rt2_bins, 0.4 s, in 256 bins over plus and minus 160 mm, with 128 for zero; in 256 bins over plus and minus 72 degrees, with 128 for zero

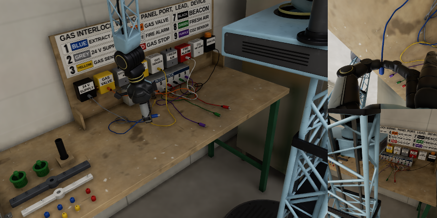R 499 265 138, -5 -15 -99, 77 -63 6, 1, tips 0 -14 158, 30 119 162, 0 10 160, -30 125 157. Base. Camera -261 834 757, 65 -55 -53, -69 -72 -9

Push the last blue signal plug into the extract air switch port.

0 176 98 152 132 130 184 255 128 128 128 128 128 128 128 128 128 128 128 128 128 128 128
